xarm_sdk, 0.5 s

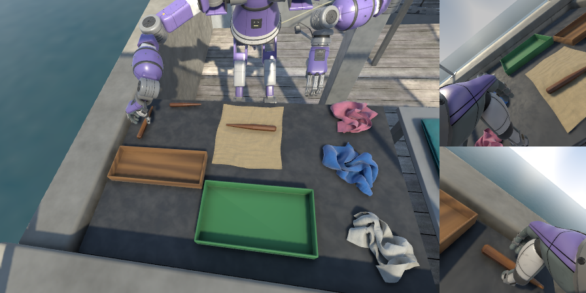R 552 -517 857, 0 0 -100, -10 -100 0, 46, tips 15 16 124, 21 77 126, 4 77 126, -13 77 122. L 480 190 982, 0 0 -100, -100 8 0, 80, tips 15 1 125, 21 -95 126, 4 -94 125, -12 -95 121. Base. Camera 1169 -38 1647, -52 -12 -85, -7 99 -11
right.set_servo_cartesian([551.8, -517.5, 857.1, 180.0, 0.1, -5.6])
right.set_gripper_position(405)
right.move_thumb(14.9, 16.4, 124.3)
right.move_index(20.9, 77.2, 125.5)
right.move_middle(4.4, 77.1, 125.8)
right.move_ring(-12.7, 77.4, 121.9)
left.set_servo_cartesian([480.1, 190.2, 982.4, -179.9, -0.1, -94.7])
left.set_gripper_position(709)
left.move_thumb(15.2, 0.8, 124.8)
left.move_index(21.0, -94.6, 125.8)
left.move_middle(4.2, -94.0, 125.2)
left.move_ring(-12.2, -95.3, 121.5)
base.move(0.0, 0.0, 0.0)

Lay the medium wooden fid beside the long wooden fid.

right.set_servo_cartesian([551.6, -528.8, 829.0, 180.0, 0.2, -4.5])
right.set_gripper_position(388)
right.move_thumb(15.0, 17.7, 124.3)
right.move_index(20.9, 76.2, 125.5)
right.move_middle(4.4, 76.1, 125.8)
right.move_ring(-12.7, 76.4, 121.8)
left.set_servo_cartesian([480.1, 190.1, 982.3, -179.9, -0.1, -94.7])
left.set_gripper_position(714)
left.move_thumb(15.3, 1.2, 124.8)
left.move_index(20.9, -94.8, 125.7)
left.move_middle(4.2, -94.6, 125.2)
left.move_ring(-12.2, -96.0, 121.5)
